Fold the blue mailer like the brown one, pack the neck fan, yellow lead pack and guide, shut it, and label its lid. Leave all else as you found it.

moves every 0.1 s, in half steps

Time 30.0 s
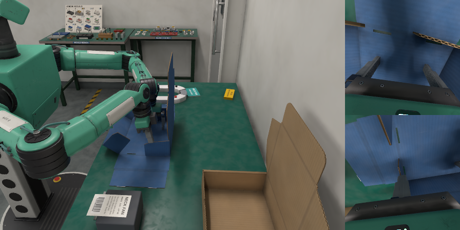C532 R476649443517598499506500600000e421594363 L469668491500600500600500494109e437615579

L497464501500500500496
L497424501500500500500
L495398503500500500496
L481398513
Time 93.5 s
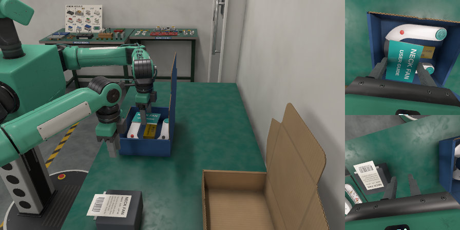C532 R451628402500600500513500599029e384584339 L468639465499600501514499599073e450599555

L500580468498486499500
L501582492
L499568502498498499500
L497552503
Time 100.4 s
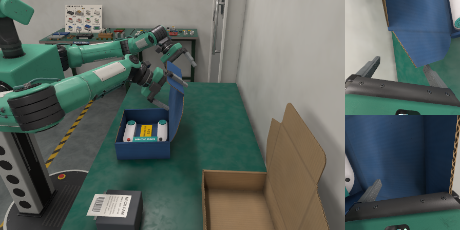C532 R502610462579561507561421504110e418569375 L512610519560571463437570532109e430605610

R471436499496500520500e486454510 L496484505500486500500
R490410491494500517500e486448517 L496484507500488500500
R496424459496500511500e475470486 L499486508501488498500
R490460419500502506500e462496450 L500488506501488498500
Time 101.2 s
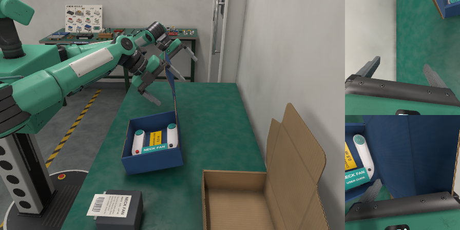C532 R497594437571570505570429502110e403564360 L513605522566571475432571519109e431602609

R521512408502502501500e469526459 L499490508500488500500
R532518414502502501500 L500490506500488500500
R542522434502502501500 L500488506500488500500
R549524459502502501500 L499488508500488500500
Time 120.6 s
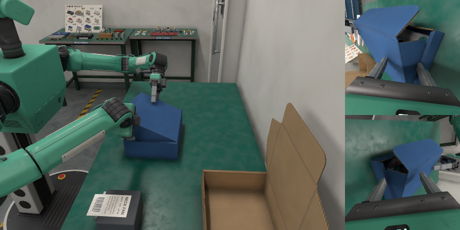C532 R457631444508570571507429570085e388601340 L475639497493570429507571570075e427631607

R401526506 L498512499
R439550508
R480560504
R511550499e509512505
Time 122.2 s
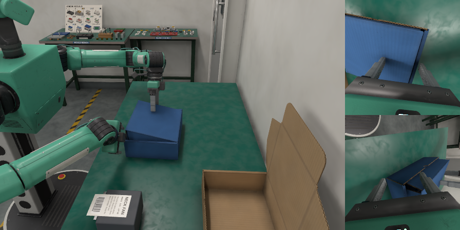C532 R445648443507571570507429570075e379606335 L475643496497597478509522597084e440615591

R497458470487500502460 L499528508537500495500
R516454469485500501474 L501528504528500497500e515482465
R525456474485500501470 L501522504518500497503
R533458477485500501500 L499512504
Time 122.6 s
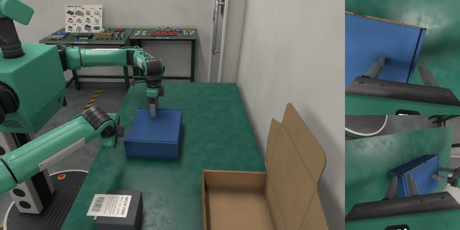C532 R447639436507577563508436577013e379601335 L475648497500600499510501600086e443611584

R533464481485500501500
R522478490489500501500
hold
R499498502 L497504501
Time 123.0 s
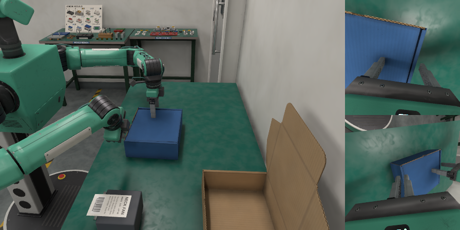C532 R452634434506582557508442581009e383598337 L475648497500600499509501600086e443611584

hold
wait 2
R498476499501504504500 L502490507491500503476
R498456493501508511505 L505476512478500503460
R497456484501516517500 L508466515472500502461
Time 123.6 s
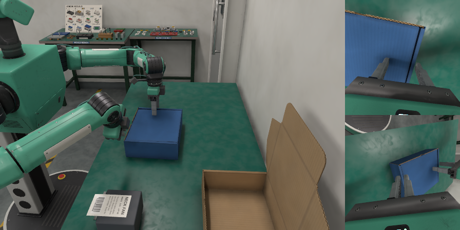C532 R452629433505582558513442581013e383597337 L476646498499600492509508599055e442612588

R493468477501522523500 L506464514470500501460
R492478466502524528500 L506464514470500503475
R492488460503526530500 L506464514470500503483
R492496460503526530500e482492492 L508464515470500503500
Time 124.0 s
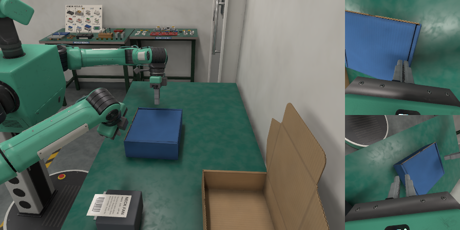C532 R451624426499581559538446575014e380595336 L477639501497595470509530595000e437615597

R492498460501526530503e483496493 L508464515470500503500
R492500460501526530500e483500493 L508464513473500504500
R492504460503526528500 L506468513479500501500
R493504458503524528500 L502480507487500500500
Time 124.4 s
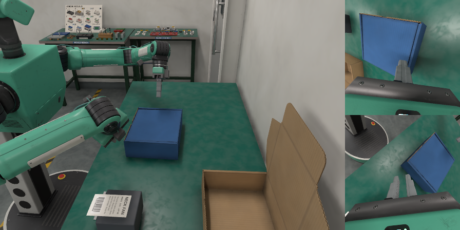C532 R450625418494579560560455566017e376595334 L479632504495588453508547588000e433617603

R490506459501524530500
R492506460501526530500
R492506460502526528503
R492506460502526528500
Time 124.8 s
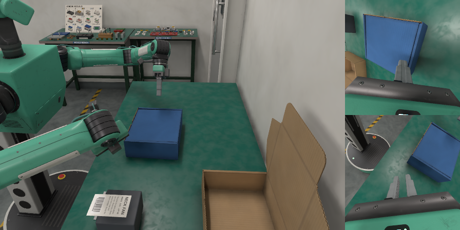C532 R448626408488576564582471550017e371596332 L479631504495587450508550586000e433617604

R492506460501526530505 L497498501
R491506462503526530500
R491506462503526528500
R492506460502526528500
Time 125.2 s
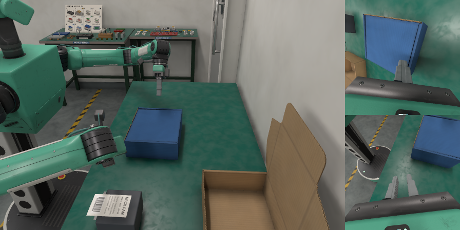C532 R447628399485571569594490531022e367597331 L479631504495587450508550586000e433617604

R492508460502524528503
R492508460501524530500
R492506460501526530500e490500497
R491504462502526528500e486496498
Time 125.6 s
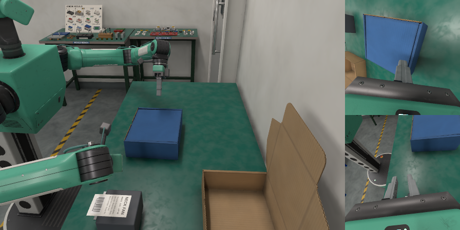C532 R445630389483567572599511513025e364598329 L479631504495587450508550586000e433617604

R491506462502526528503
R491506462503526528500
R494506460503526528500
R492506460501524530500
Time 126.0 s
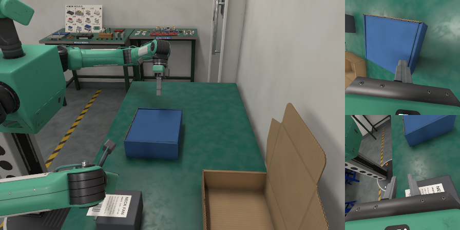C532 R444632380484561577595532494028e360598329 L479631504495587450508550586000e433617603

R492506460501524530503
R491506462502526528500
R491506462502526528500
R491506462503526528500
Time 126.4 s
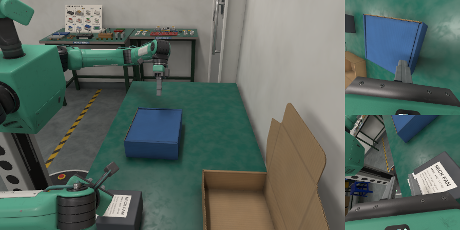C532 R442633371486557581583552478031e357599328 L479631504495587450508550586000e433617603

R492506460503526530503
R492506460501526530500
R493506462502526528500
R491506462502526528500
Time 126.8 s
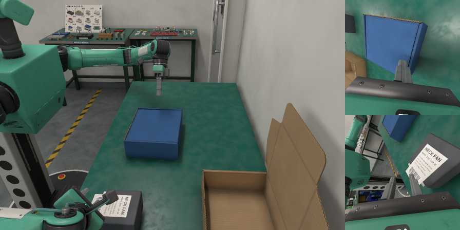C532 R441635362490552585564569465034e354600327 L479631504495587450508550586000e433617603

R491506462501524530500
R491508462501524530500
R493510462502526528503
R491510462502526528500
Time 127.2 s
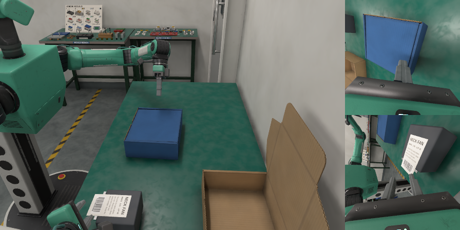C532 R440637355494550586543579457034e351601327 L479631504495587450508550586000e433617603

R491512463503526528500
R492520472503526528500
R493526483501526530500
R495524503502524528500
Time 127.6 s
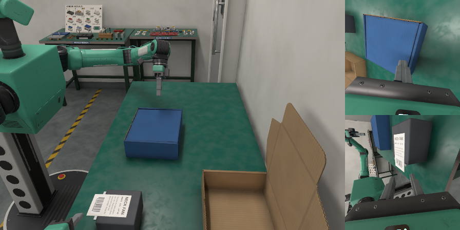C532 R438642347502548588512587453037e349602327 L479631504495587450508550586000e433617604

R498520520501522523500
R498510518500514515500
R498502508
hold
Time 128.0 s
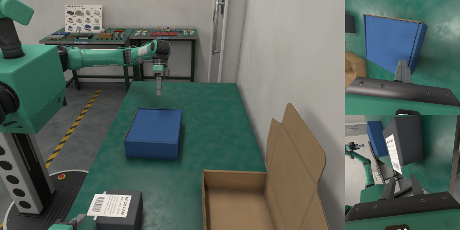C532 R438645349506548588496588453037e346602326 L479631504495587450508550586000e433617604

hold
hold
hold
R499496504
L499498504
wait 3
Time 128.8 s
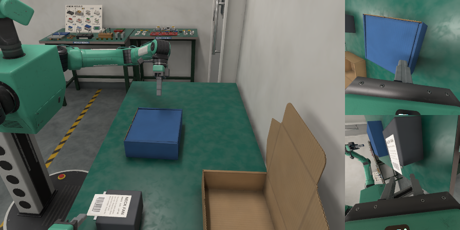C532 R438645349506548588497588453037e347602326 L479631504495587450508550586000e433617604

R502504520500498500500
R505508537e513496500
R504510547e509496499
R501508549500500500485e503500499
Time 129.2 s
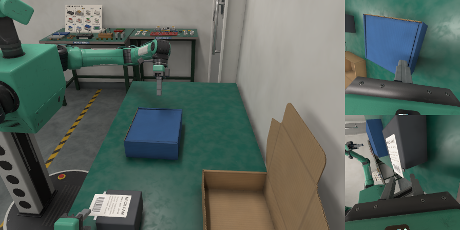C532 R439647356505547588497588453037e347601326 L480631504495587450508550586000e433617604

R500504540e503502499
R498500525
R498496512
hold
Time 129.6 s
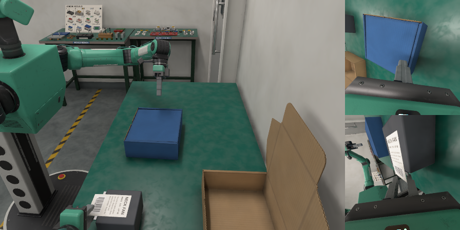C532 R439648361505547588497588453022e347602326 L479631504495587450508550586000e433617604

hold
R499498502501500498478
hold
R497498501500500500500
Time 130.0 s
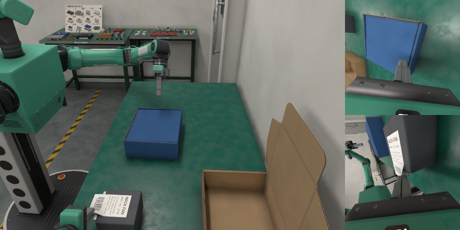C532 R439648362505547588498588453000e346602326 L479631504495587450508550586000e433617604

hold
hold
hold
R500490500
R502478501
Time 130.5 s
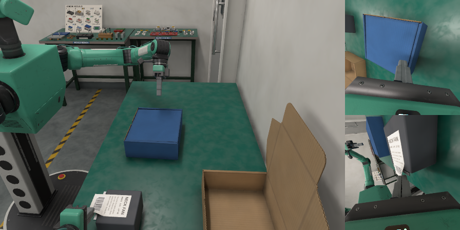C532 R439647362504547588497588453000e347602326 L479631504495587450508550586000e433617604

R508458501
R513442500
R511428499
R507418504
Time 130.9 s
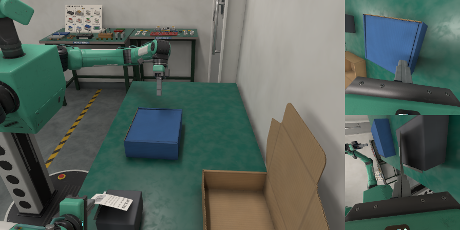C532 R442636361505547588497588453000e347600326 L480631504495587450508550586000e433617604

R500420525
R494428551502500501500
R503450575
R515472591503502499500
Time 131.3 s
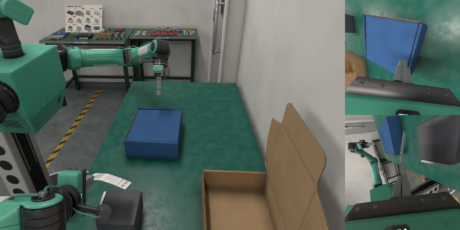C532 R442622371505547588497588454000e347599326 L479631504495587450508550586000e433617604

R522490600504502499500e528492505
R524496600e534488505
R524498600503502499500
R522498600503502499500
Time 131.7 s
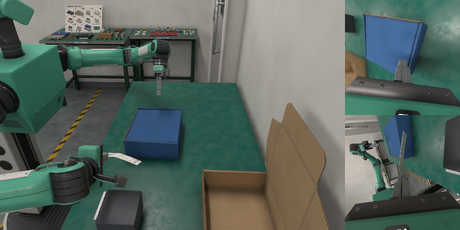C532 R448621392506545589497589455000e353597327 L480631504495587450508550586000e433617604

R523500598504500499500
R525500598504500499500
R525500598e560488515
R525498598503502499500
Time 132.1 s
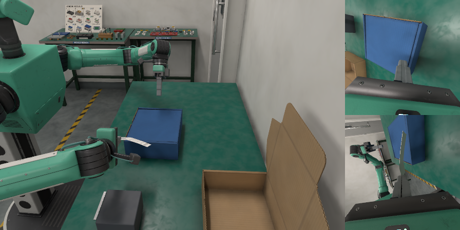C532 R454621413506543590497590458000e364596330 L480631504495587450508550586000e433617604

R525498598503502499500
R525500598504502499500
R525500598
R523500598502502501500
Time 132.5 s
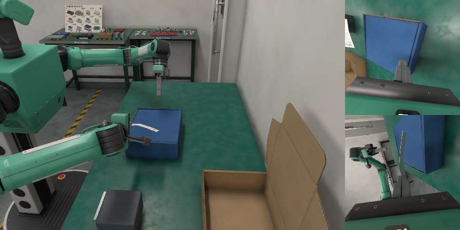C532 R460621434507540591497591460000e377595334 L479631504495587450508550586000e433617604

R525502598503502499500e572490536
R524506596503502499500
R521514585503502499500
R517522571503502499500
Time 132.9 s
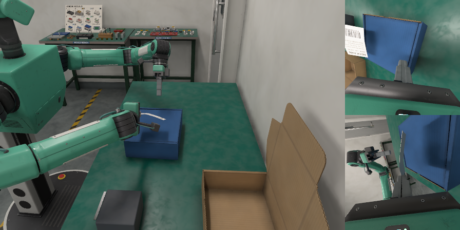C532 R465623454508539592496592461000e392594342 L480631505495587450508550586000e433617604

R511528545
R503530522502502501500
R500518506
hold
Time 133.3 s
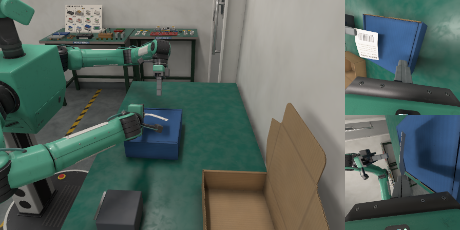C532 R467629461509538592496593462000e397597345 L479631505495587450508550586000e433617604

hold
hold
hold
hold
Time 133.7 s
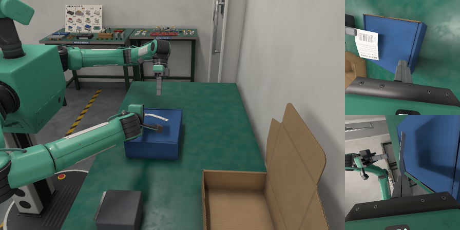C532 R467629461509538592496593462000e397597345 L479631505495587450508550586000e433617604

R496500499
hold
R498498499
hold
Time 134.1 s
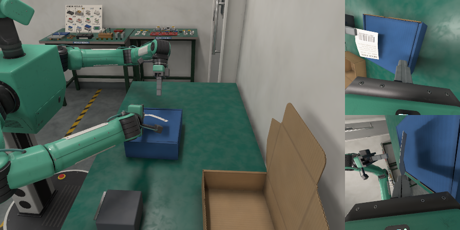C532 R467629460509538592496593462000e396597345 L479631505495587450508550586000e433617604

hold
R496516501 L502506475
R496534501 L508512448
R492546499506500500500 L514520423
